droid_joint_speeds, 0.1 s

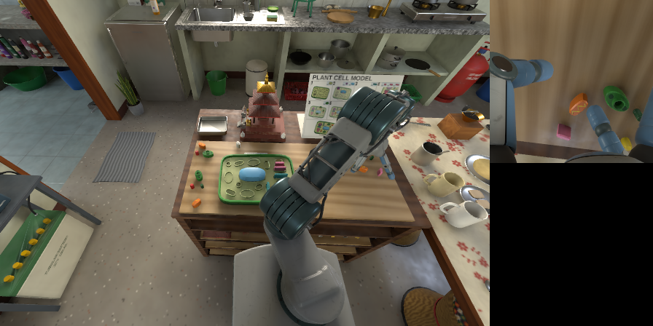R joints -18 69 41 81 2 60 -13, 502 -303 87, -3 1 -100, 78 -63 -3, 61, tips 0 -40 157, 124 0 138, 0 40 158, -124 0 138. Torso joints 538. Base. Camera 14 163 742, 60 0 -80, 0 -100 0

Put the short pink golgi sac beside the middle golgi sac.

[0.60, -0.32, 0.49, -0.90, -0.07, 0.40, -1.05, 0.62, 0.000, 0.000, 0.000, 0.000, 0.000, 0.000, 0.000, 0.000, 0.000, 0.000, 0.000, 0.000, -0.006, 0.000, 0.000, 0.00]
